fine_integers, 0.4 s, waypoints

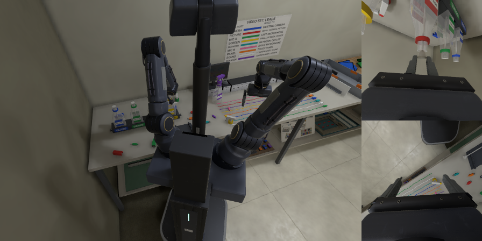R 332 -252 319, 0 0 -100, 0 100 0, 110. L 410 396 230, 27 78 -57, -94 34 1, 24. Base. Camera -536 -69 970, 70 20 -69, 24 -97 -3
33184,-25186,31867,3,31414,-14,11000,41033,39620,22986,-13004,18531,6891,2436,0,0,0

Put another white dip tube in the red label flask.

33200,-25172,31912,4,31409,-14,11000,41033,39620,21786,-13035,18574,6801,3536,38,-35,5
